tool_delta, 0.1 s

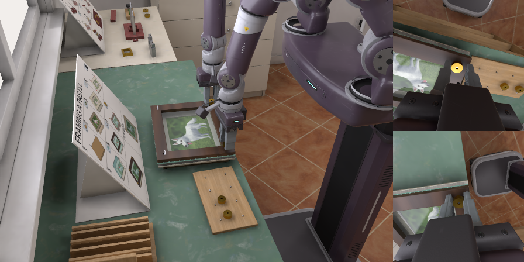R 55 725 1091, 0 100 0, 98 0 20, 22. L 95 713 859, 0 100 0, 29 0 -96, 30. Base. Camera 792, 0 62 79, 100 -1 0

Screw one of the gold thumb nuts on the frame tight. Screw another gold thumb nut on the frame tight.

R500499501500500521479 L499514482500500481500 B500500500
